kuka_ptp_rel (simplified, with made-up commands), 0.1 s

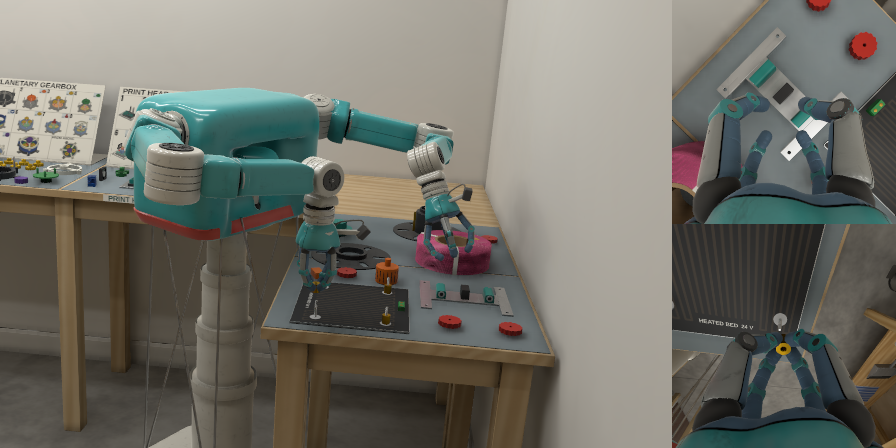R joints 77 56 -73 114 -93 85 -12, 418 -193 939, 2 0 -100, -8 -100 0, 9, tips 0 -12 123, 11 0 123, 0 11 123, -12 0 123. L joints 71 47 -64 105 -124 76 13, 544 142 959, 49 -13 -86, 41 -84 36, 46, tips 0 30 123, 30 0 123, 0 -30 123, -30 0 123. Torso joints 448. Base. Camera 1240 -1338 1471, -54 79 -28, 81 58 6

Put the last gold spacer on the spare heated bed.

R: PTP_REL {A1 0.03, A2 -0.12, A3 -0.04, A4 -0.04, A5 -0.03, A6 0.01, A7 0.08}
R: GRIP(0.0)
R: SET_index({index_x 0.0, index_y -1.0, index_z 0.0})
L: GRIP(46.2)
